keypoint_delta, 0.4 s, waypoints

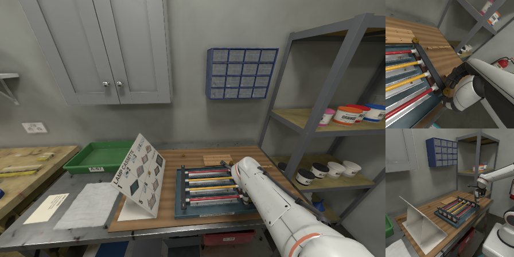R 275 575 392, 0 100 0, 83 0 56, 38, tips 20 35 177, 34 94 178, 9 94 178, -14 57 94, -30 55 85. Base. Head -5 28. Camera 680, 0 46 89, 100 0 0

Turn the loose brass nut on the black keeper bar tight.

R500501500506500505492500495t501508499i500495500m500495500r500500500l500500500 B500500500
